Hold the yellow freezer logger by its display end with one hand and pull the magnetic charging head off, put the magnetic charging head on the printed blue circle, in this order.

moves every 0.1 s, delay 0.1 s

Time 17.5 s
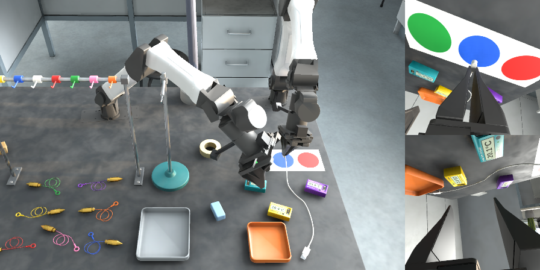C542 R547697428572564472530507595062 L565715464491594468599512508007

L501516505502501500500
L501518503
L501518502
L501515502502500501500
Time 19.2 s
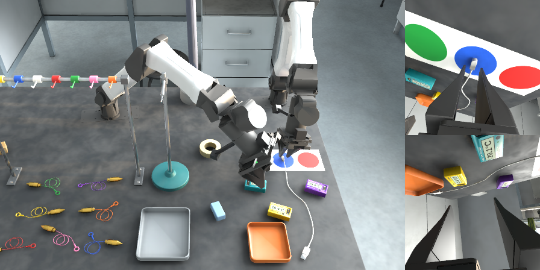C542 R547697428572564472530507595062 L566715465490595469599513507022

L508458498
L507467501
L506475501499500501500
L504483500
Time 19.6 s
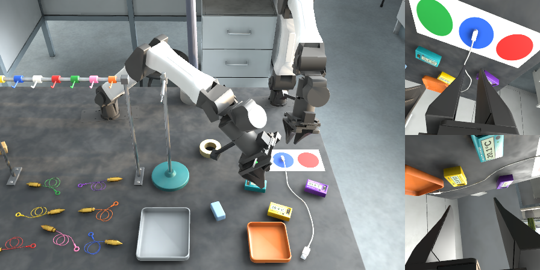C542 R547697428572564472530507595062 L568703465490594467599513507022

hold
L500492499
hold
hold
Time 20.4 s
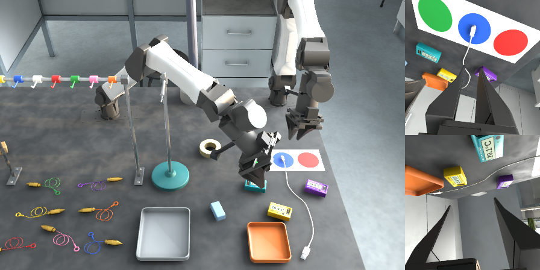C542 R547697428572564472530507595062 L569700465490594468599513508022

hold
hold
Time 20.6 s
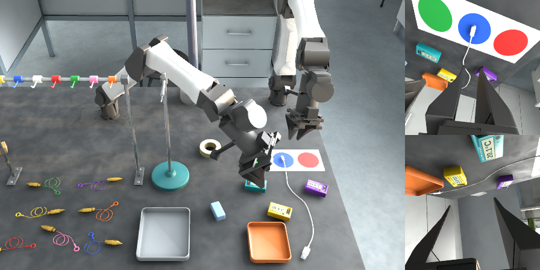C542 R547697428572564472530507595062 L569700465490594468599513508022

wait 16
L500493499
done
